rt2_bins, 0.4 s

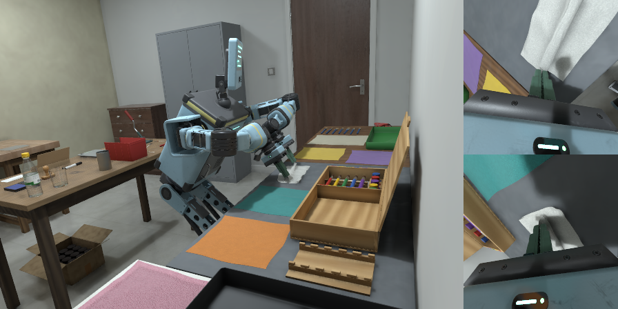R 497 -122 32, 53 1 -85, -83 23 -51, 2. L 469 96 33, 54 0 -84, -82 -25 -52, 2. Base. Camera 928 -1428 495, -46 85 -25, 89 45 -9

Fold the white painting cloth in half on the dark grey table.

0 126 128 124 128 125 128 255 125 128 124 129 126 128 255 128 128 128
